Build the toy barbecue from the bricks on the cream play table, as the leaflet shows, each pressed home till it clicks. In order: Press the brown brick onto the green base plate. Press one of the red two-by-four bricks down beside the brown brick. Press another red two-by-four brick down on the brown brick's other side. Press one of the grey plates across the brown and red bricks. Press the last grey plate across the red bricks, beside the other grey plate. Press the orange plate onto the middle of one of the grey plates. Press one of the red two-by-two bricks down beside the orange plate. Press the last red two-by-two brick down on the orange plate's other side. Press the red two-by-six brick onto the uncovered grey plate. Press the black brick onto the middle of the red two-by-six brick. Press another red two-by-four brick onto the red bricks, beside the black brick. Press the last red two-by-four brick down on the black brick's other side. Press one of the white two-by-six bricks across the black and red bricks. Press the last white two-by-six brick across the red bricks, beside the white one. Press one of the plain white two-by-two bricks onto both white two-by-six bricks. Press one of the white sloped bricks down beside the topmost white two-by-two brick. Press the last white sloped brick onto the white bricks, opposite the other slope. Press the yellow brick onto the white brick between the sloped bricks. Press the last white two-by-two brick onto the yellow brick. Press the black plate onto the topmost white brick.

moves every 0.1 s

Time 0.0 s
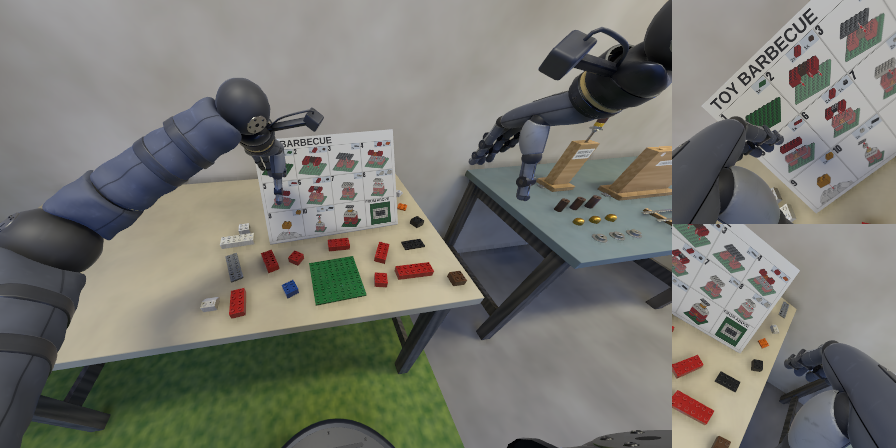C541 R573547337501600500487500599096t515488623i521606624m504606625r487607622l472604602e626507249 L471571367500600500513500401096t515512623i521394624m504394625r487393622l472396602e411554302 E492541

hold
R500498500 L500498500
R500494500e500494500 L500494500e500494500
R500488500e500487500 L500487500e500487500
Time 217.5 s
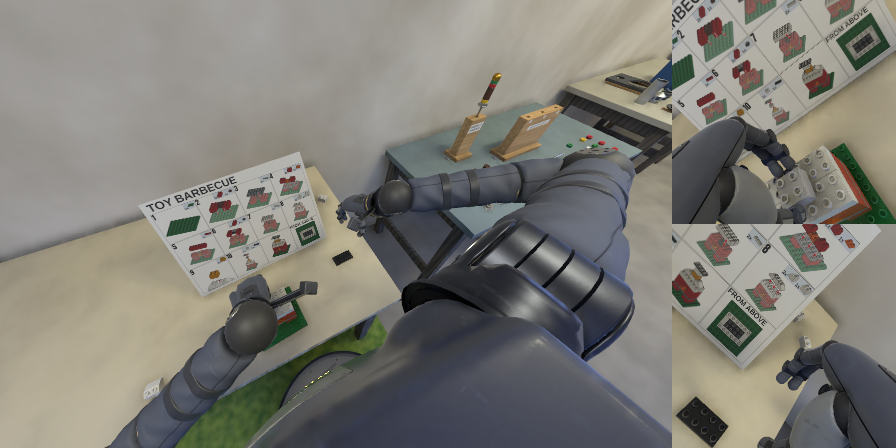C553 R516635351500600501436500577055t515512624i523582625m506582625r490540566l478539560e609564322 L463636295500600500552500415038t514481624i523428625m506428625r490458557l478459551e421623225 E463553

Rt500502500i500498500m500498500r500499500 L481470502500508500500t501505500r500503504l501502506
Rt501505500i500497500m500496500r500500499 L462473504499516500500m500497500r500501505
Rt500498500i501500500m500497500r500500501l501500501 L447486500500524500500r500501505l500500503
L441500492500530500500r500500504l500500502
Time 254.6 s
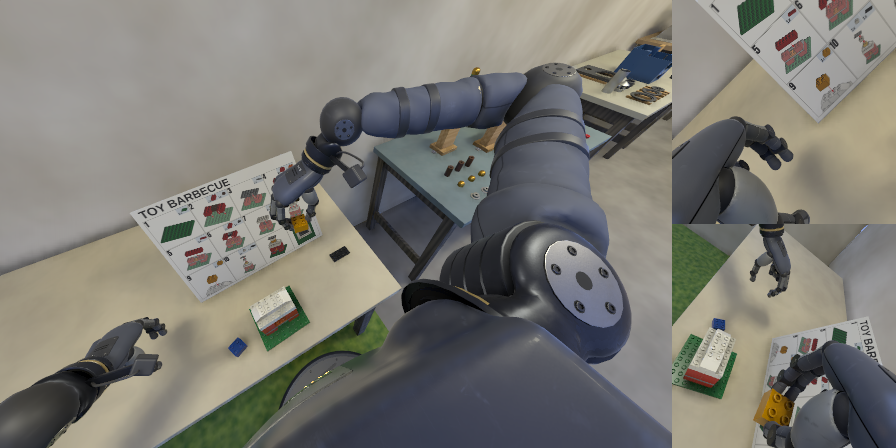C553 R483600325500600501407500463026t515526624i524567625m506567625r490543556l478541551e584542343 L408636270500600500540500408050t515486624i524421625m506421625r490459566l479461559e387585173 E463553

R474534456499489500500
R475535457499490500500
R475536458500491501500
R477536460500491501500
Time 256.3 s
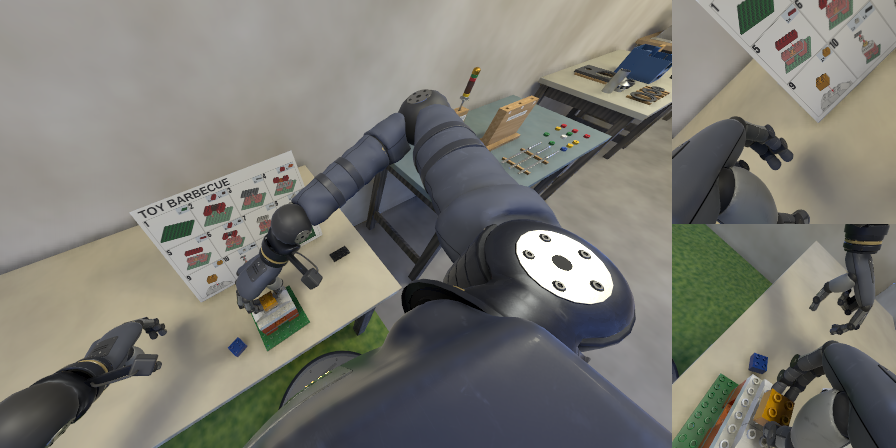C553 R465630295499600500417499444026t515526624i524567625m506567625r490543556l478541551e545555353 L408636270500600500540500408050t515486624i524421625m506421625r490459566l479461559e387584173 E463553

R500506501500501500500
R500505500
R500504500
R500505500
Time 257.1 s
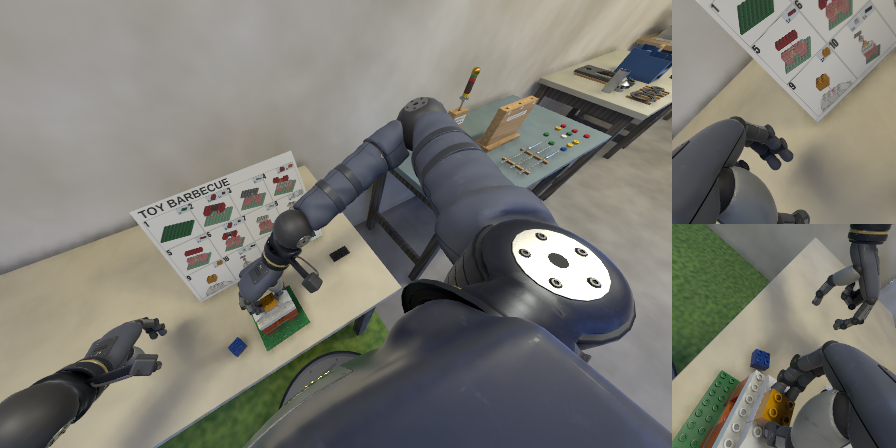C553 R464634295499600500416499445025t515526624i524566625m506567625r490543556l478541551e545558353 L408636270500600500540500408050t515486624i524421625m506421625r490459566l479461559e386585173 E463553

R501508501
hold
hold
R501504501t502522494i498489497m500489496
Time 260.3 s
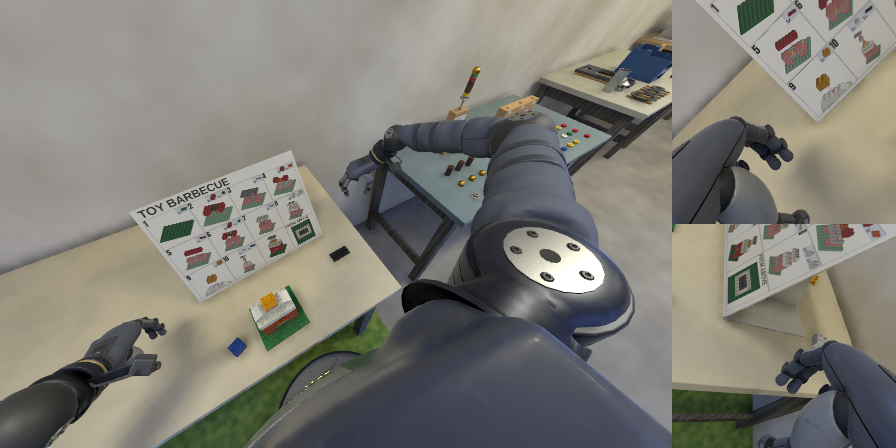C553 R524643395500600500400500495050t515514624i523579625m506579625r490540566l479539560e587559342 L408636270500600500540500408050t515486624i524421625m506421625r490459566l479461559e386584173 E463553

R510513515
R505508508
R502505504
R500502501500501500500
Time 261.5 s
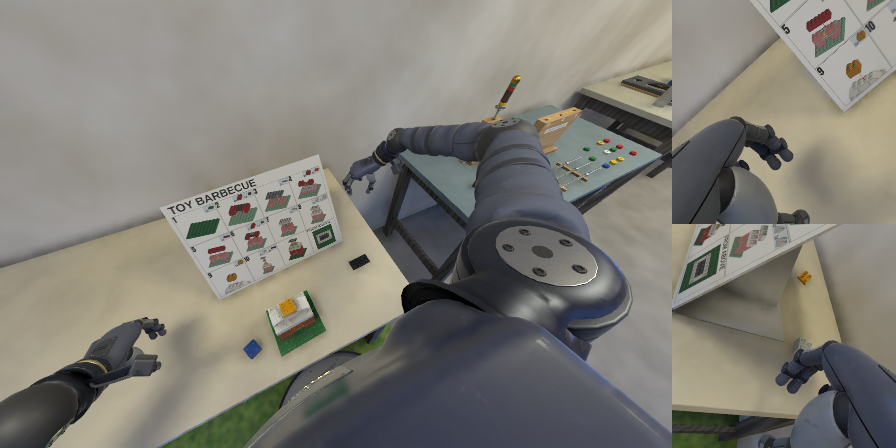C553 R526647400499600500400499497050t515514624i523579625m506579625r490540566l479539560e587563340 L408635270500600500540500408050t515486624i524421625m506421625r490459566l479461559e387584173 E463553

R497503503 B546501544
L501499499 B539500538
B525500523
B509499508
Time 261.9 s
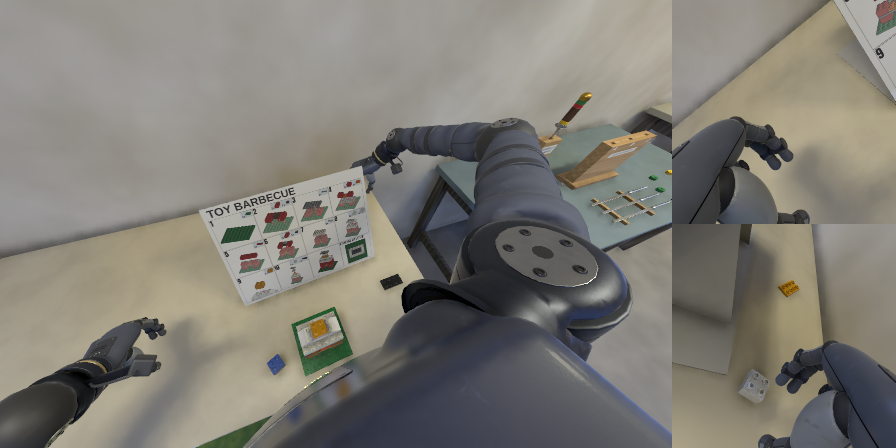C553 R527648400500600500400500497050t515514624i523579625m506579625r490540566l479539560e585562342 L409636270500600499540499408050t515486624i524421625m506421625r490459566l479461559e388584172 E463553

R505498498 L503498498
R505498498
hold
hold
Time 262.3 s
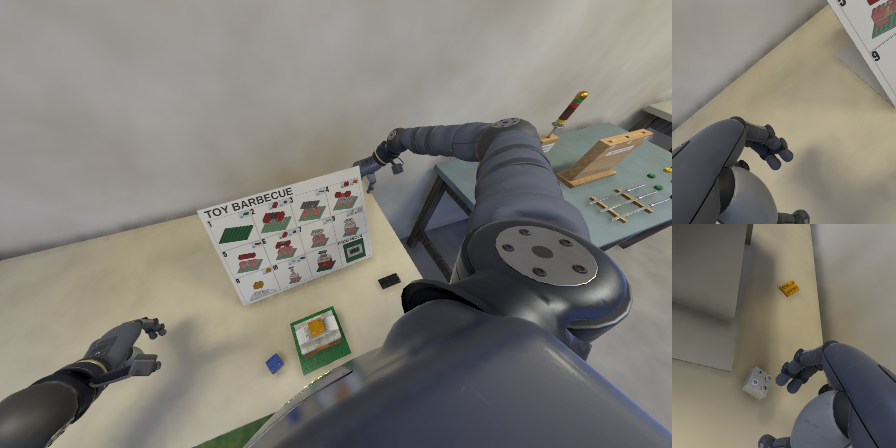C553 R527647400499600500400499497050t515514624i523579625m506579625r490540566l479539560e584562343 L408636270500600500540500408050t515486624i524421625m506421625r490459566l479461559e386584173 E463553

hold
hold
hold
hold
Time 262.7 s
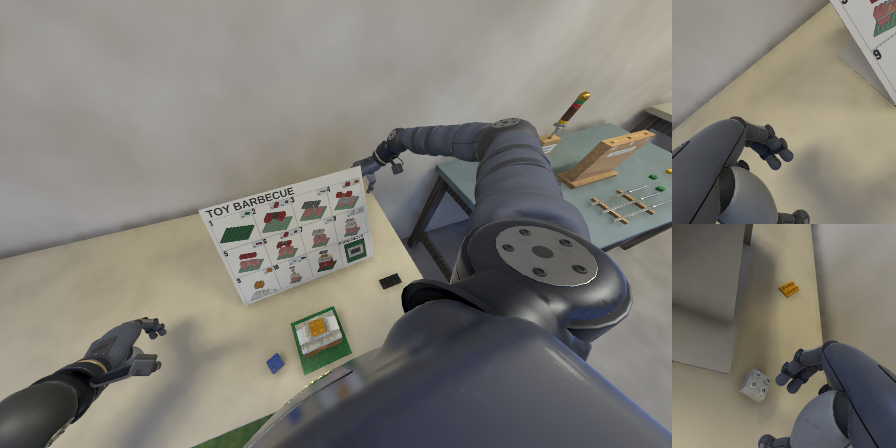C553 R527647400499600500400499497050t515514624i523579625m506579625r490540566l479539560e583563343 L408636270500600500540500408050t515486624i524421625m506421625r490459566l479461559e386584173 E463553

hold
R489505496 B500500500
R479510492
R476512490
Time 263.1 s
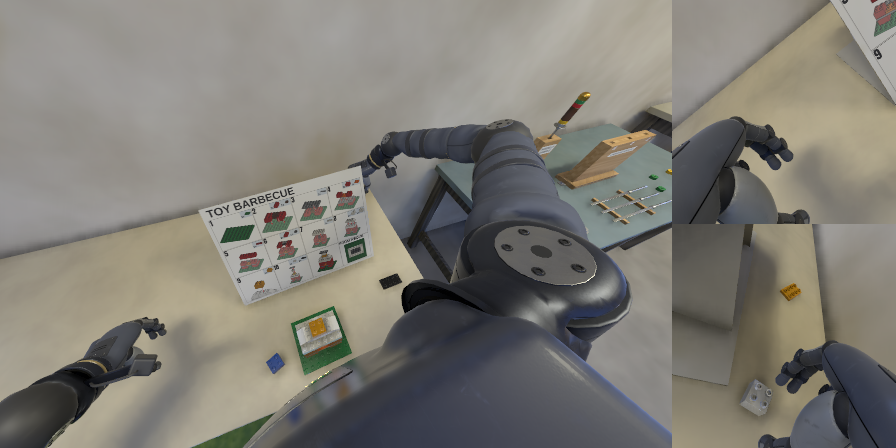C553 R521650398500600500400500497050t515514624i523579625m506579625r490540566l479539560e582564344 L408636270500600500540500408050t515486624i524421625m506421625r490459566l479461559e386584173 E463553

R479511491500499499500
R486508494
R493504497
R498501499
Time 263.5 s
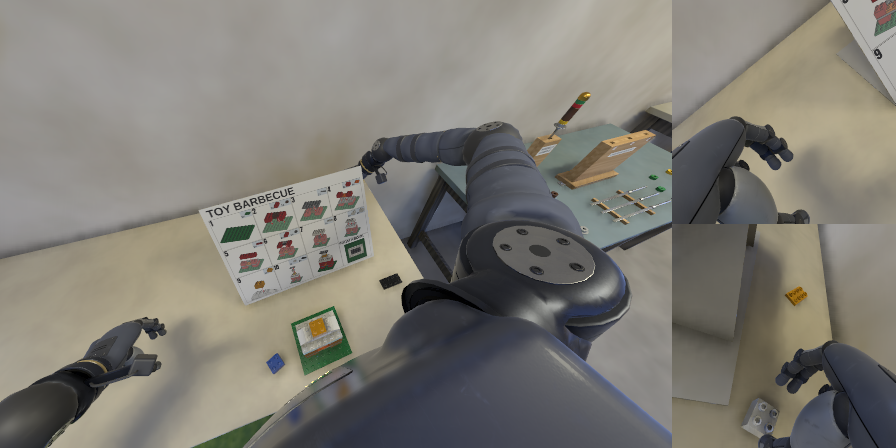C553 R516653396500600500400500496050t515514624i523579625m506579625r490540566l479539560e579565345 L408636270500600500540500408050t515486624i524421625m506421625r490459566l479461559e386584173 E463553

hold
hold
R501507500t500504500i500496500m500496500
R502514501t500505500i500495500m500495500
R502516501t500505500m500495500
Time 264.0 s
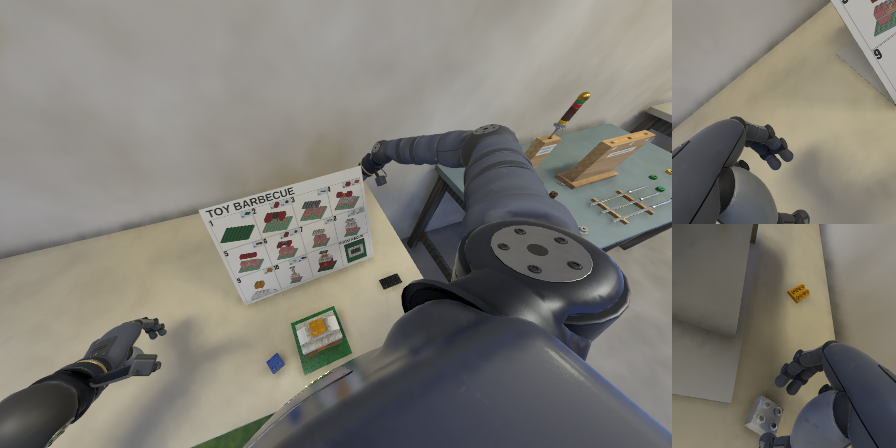C553 R516656396500600500400500496045t515517624i523576625m506576625r490540566l479539560e578567345 L408636270500600500540500408050t515486624i524421625m506421625r490459566l479461559e387584173 E463553

R501514500500500501500t500504500i500495500m500495500
R500511499t500504500i500495500m500495500
R500506499t500504500i500495500m500495500
R500502500t500504500i500495500m500495500
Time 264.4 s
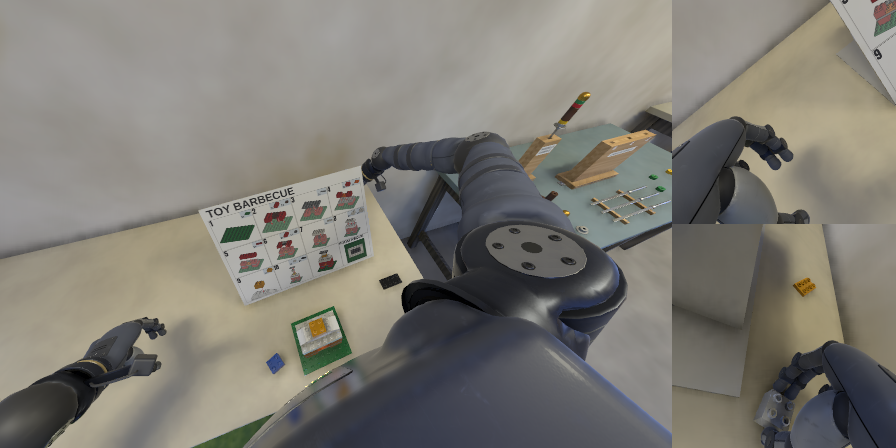C553 R516661396500600500400500496034t515522624i523570625m506570625r490540566l479539560e576570345 L408636270500600500540500408050t515486624i524421625m506421625r490459566l479461559e386584173 E463553

Rt500504500i500495500m500495500
Rt500504500i500495500m500495500
Rt500505499i500498499m500498499
R500498500t501516496i499494498m500494497r500501498l500500498
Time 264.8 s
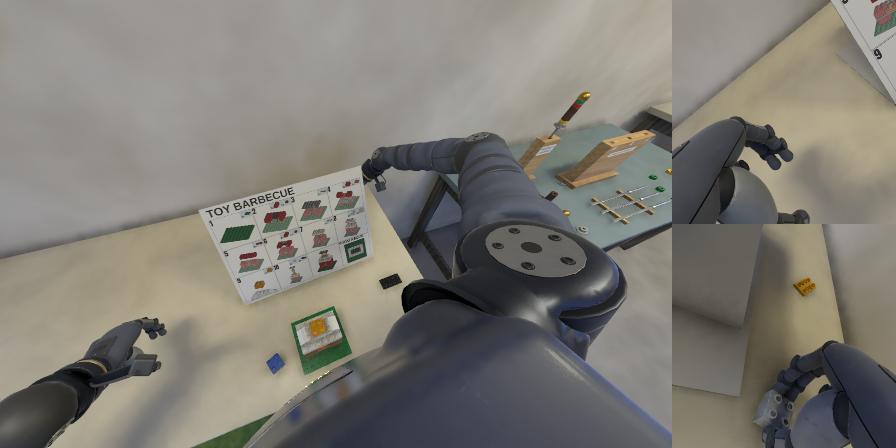C553 R516661396500600500400500496029t515523625i523567625m506567626r490540566l479539560e576570345 L408636270500600500540500408050t515486624i524421625m506421625r490459566l479461559e386584173 E463553

R500487500t503527491i499489496m500489495r500500497
R502473500500501500500t503529490i498486496m500487495r500500497l500500497
R514466501500503500500t503529490i498485496m499486495r500500497
R526467502500504500500m499485494r500500497l501501498
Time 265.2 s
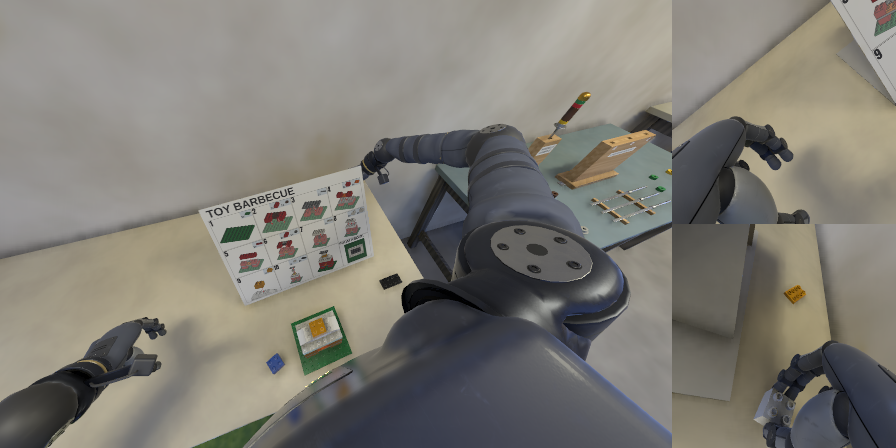C553 R519651396500600500400500498026t515526624i523567625m507567625r490540562l479539557e582565343 L408636270500600500540500408050t515486624i524421625m506421625r490459566l479461559e387584173 E463553

R529478503500504500500r500500497l501501498
R525490503500503500500r500500497l500501498
R516497502499502500500
R508499501r500501497l500500498
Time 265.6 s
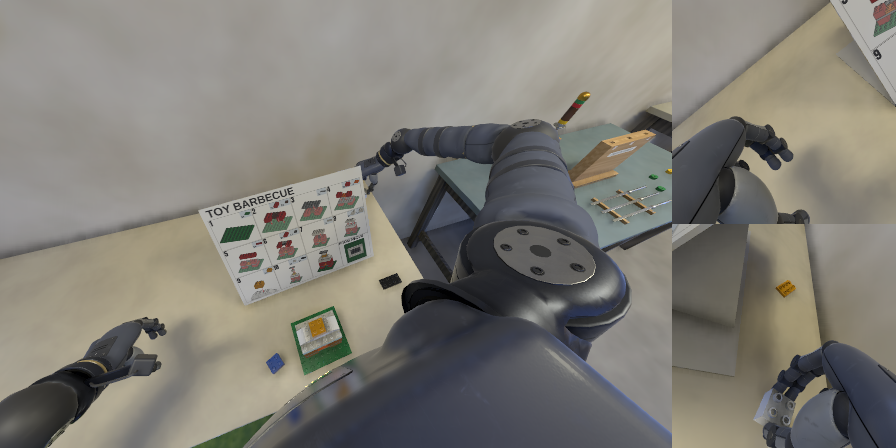C553 R529645397500600500400500503026t515526624i523566625m506566625r490540559l479541554e590561340 L408636270500600500540500408050t515486624i524421625m506421625r490459566l479461559e386584173 E463553

hold
Rl500501498
hold
Rr499501499l500501499
B499500499
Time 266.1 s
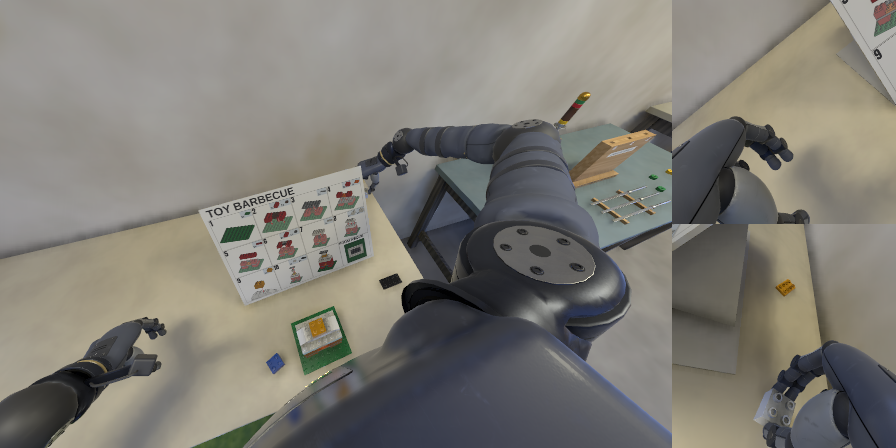C553 R530645397500600500400500504026t515526624i523566625m506566625r490541557l478542552e590561340 L408636270500600500540500408050t515486624i524421625m506421625r490459566l479461559e386584173 E463553

B492500494
B479500483
B465501472
R505497497 L504497497 B454502462
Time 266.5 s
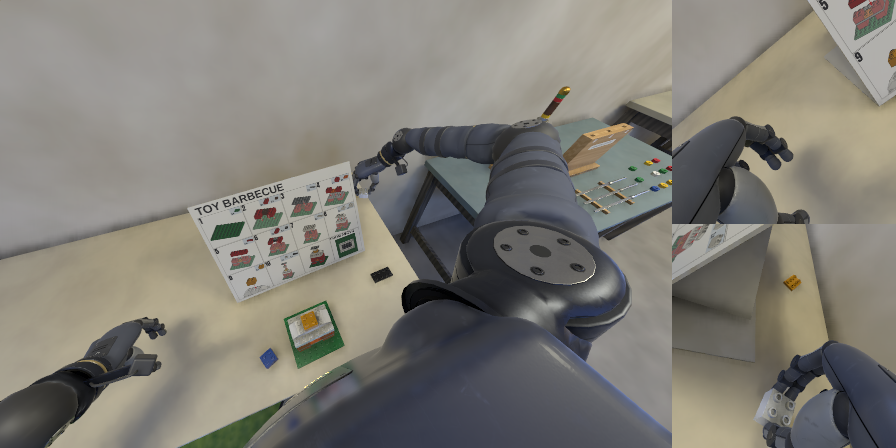C553 R530645397500600499400500503026t515526624i523566625m506566625r490542556l478542551e591561339 L409636270500600499540499408050t515486624i524421625m506421625r490459566l479461559e388584172 E463553

B446502457
R502499498 B442502455
B443502456
B448502458
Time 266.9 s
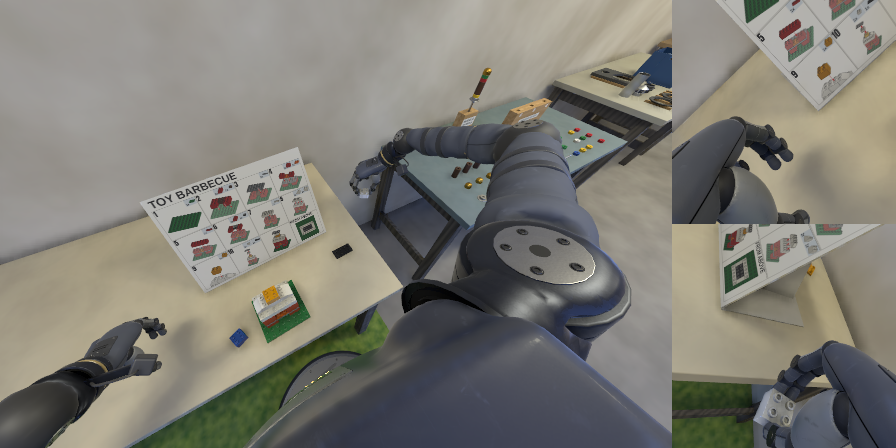C553 R530645397500600500400500504026t515526624i523566625m506566625r490542556l478542551e590561340 L408635270500600500540500408050t515486624i524421625m506421625r490459566l479461559e386585173 E463553

B456501466
B468501476
R496501502 B483500486
L497502502
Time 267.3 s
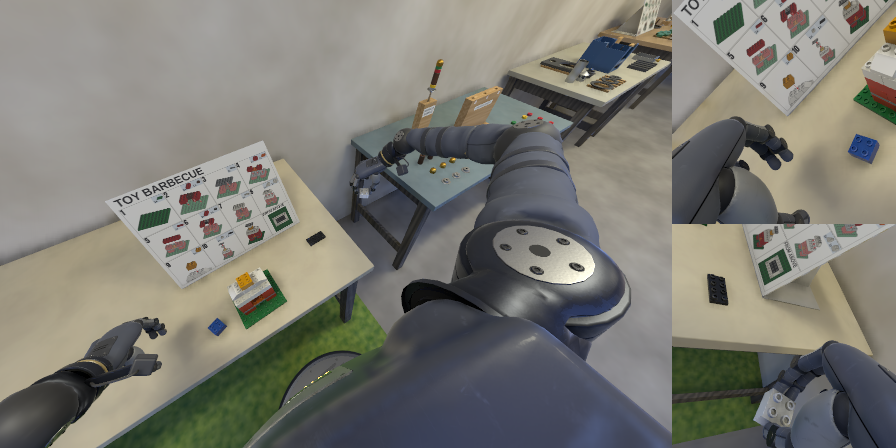C553 R530645398499600500400499504026t515526624i523566625m506566625r490542556l478542551e589561341 L408635271499600500540500408050t515486624i524421625m506421625r490459566l479461559e385585174 E463553

hold
hold
R501499499
hold
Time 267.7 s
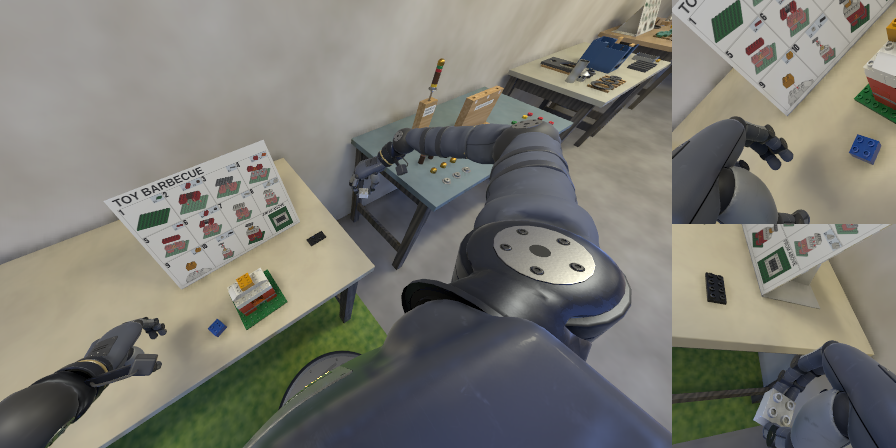C553 R530645397500600500400500504026t515526624i523566625m506566625r490542556l478542551e590561339 L408636270500600499540500408050t515486624i524421625m506421625r490459566l479461559e387584173 E463553

hold
hold
R493494494500501500500 L489495493500498500500
R487486485500503500500 L478491483500495500500
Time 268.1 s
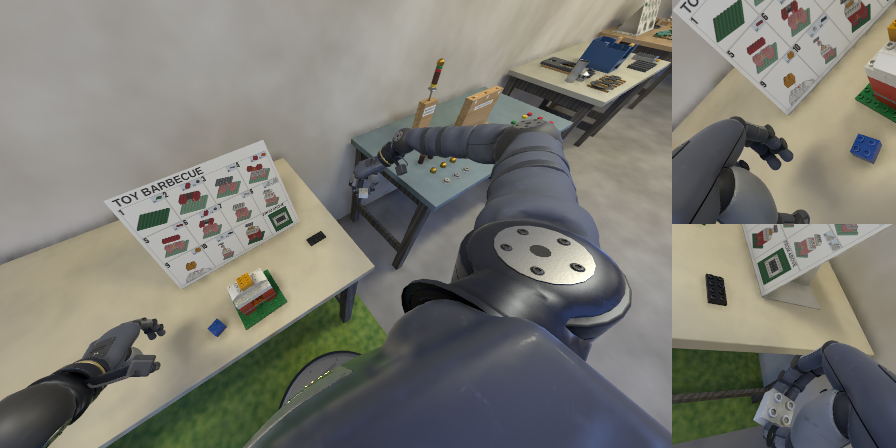C553 R529644396500600500400500504026t515526624i523566625m506566625r490542556l478542551e591561339 L407635269500600499541500409050t515486624i524421625m506421625r490459566l479461559e386582171 E463553

R477482473500505500500 L467493474500492500500
R466481463500508500500 L460498470501489500500
R460483458500510500500 L465502474501491499500
R460485458500511500500 L476505482500494500500
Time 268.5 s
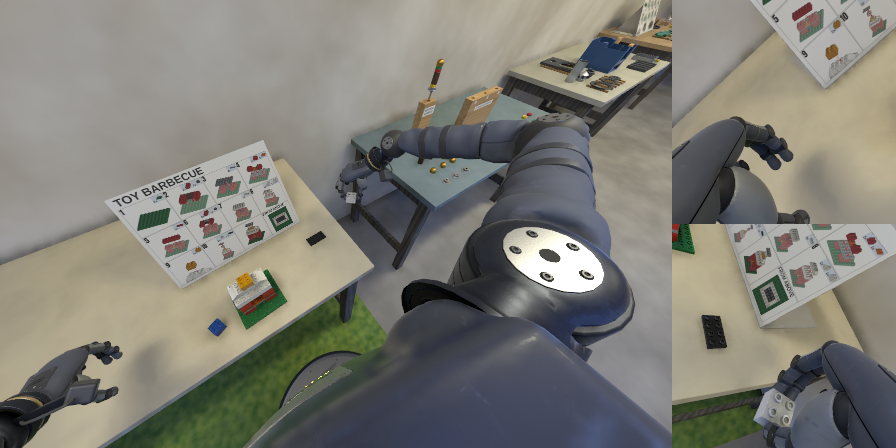C553 R515636382500600500401500515026t515526624i523566625m506566625r490542556l478542551e596556336 L391634258500600500553500415050t515486624i524421625m506421625r490459566l479461559e386564161 E463553

R462487460499512500500e499491502 L487505491
R464489461499512501500 L495505497
R464490461500513501500 L498503499
R464490461500514500500e486506509
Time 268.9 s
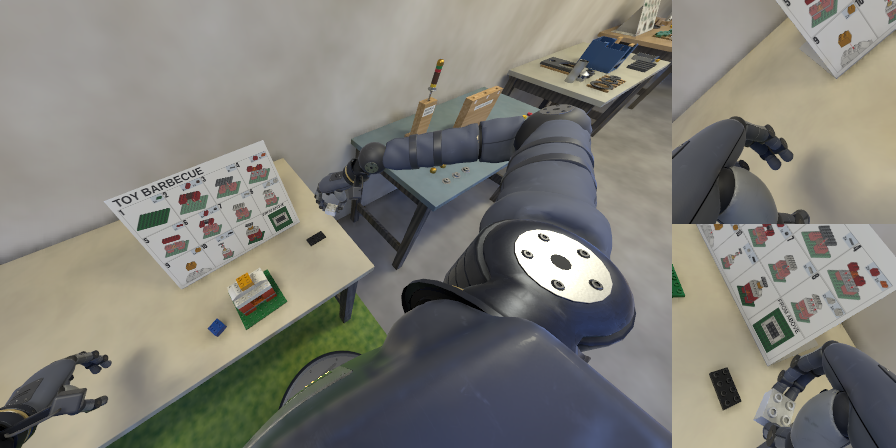C553 R499631364500600500406500533026t515526624i523566625m506566625r490542556l478542551e594554338 L388635255500600500555500416050t515486624i524421625m506421625r490459566l479461559e386561159 E463553

R463490460499514500500 L500500500
R461491459499515500500
R459491458500516500500
R459491457500516500500
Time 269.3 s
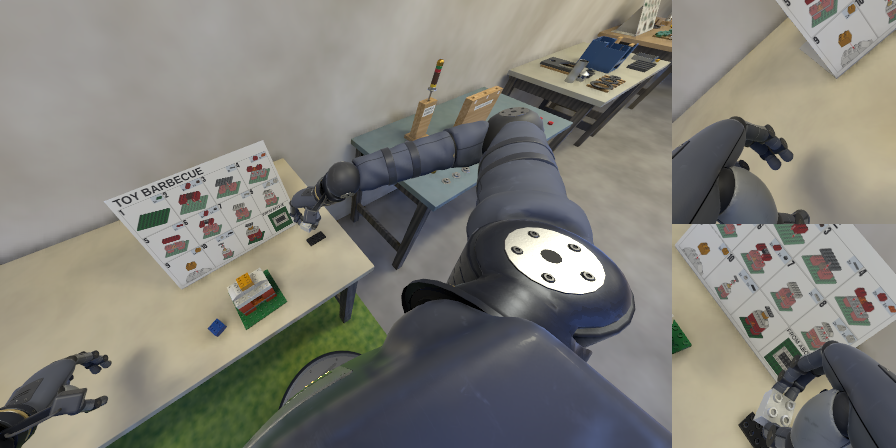C553 R482627346500600500415500553026t515526624i523566625m506566625r490542556l478542551e580559345 L388636255500600500555500416050t515486624i524421625m506421625r490459566l479461559e386561159 E463553

R459492457500515500500e438510520
R459493456500514500500
R459494456500514499500
R460495456500513499500
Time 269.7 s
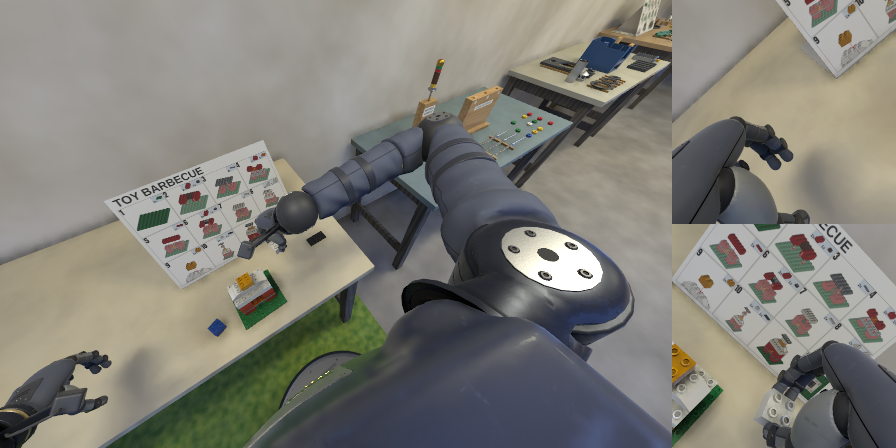C553 R464624327500600500429500570026t515526624i523566625m506566625r490542556l478542551e550565352 L388635255500600500555500416050t515486624i524421625m506421625r490459566l479461559e386561159 E463553

R463496460500510500500e428510493
R468499465500508500500e437502489
R475501473500506500500e452499489
R482504481500503500500
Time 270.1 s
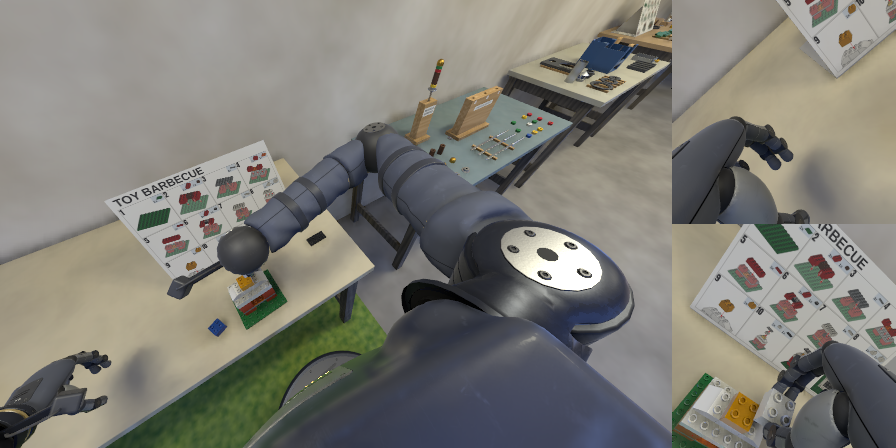C553 R449623312500600500439500579026t515526624i523566625m506566625r490542556l478542551e523567348 L388635256500600500555500416050t515486624i524421625m506421625r490459566l479461559e387561160 E463553

R490505488500501500500 L501500500
R496504494500501500500
hold
R500501500
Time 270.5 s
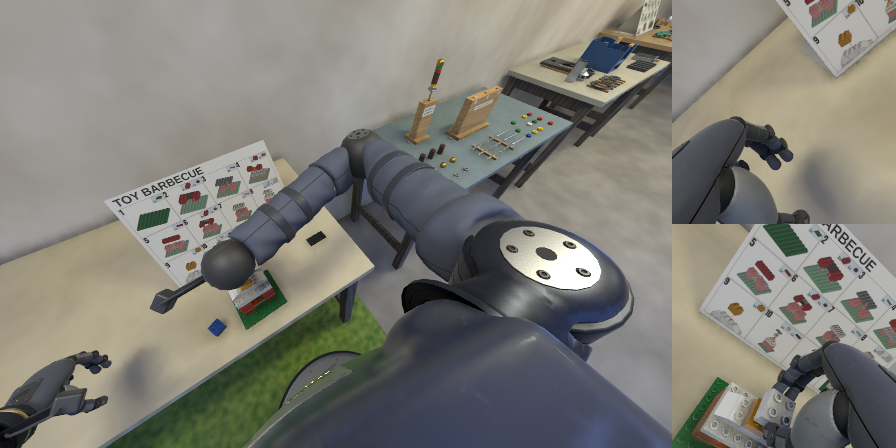C553 R446625308500600500440500580026t515526624i523566625m506566625r490542556l478542551e518569346 L388635255500600500555500416050t515486624i524421625m506421625r490459566l479461559e387561159 E463553

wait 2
R500500500
R501501500
R502504500500499501500
R502506500
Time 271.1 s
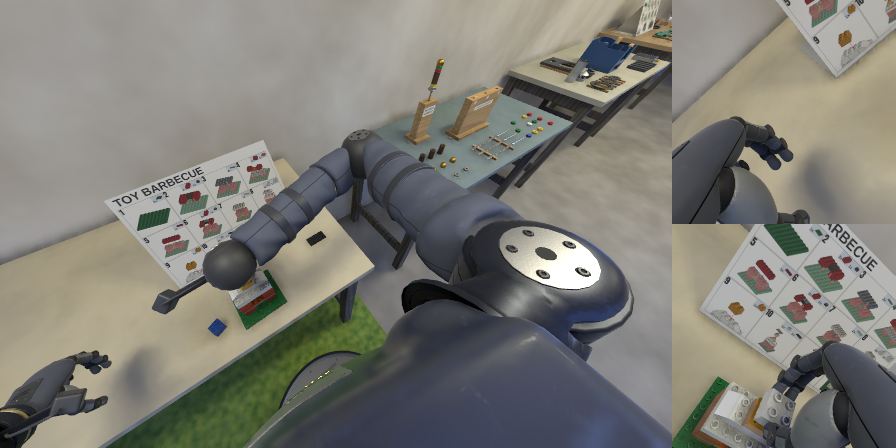C553 R447626308500600500440500580026t515526624i523566625m506566625r490542556l478542551e518570346 L388636255500600500555500416050t515486624i524421625m506421625r490459566l479461559e387561160 E463553

R501506501
R500505501
R500504500
R500504500
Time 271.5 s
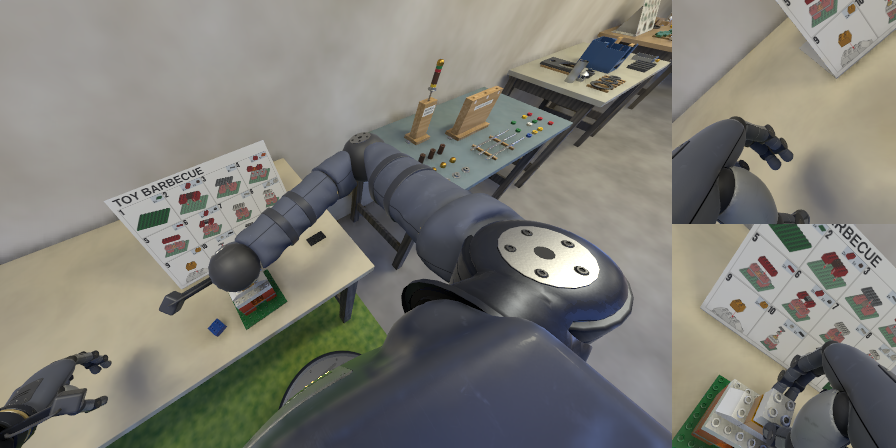C553 R447628308499600500439500579026t515526624i523566625m506566625r490542556l478542551e519571346 L388635255500600500555500416050t515486624i524421625m506421625r490459566l479461559e387561159 E463553

R500506500
R501507500t502529490i499486495m499487495r500501499
R501509500
R501509501
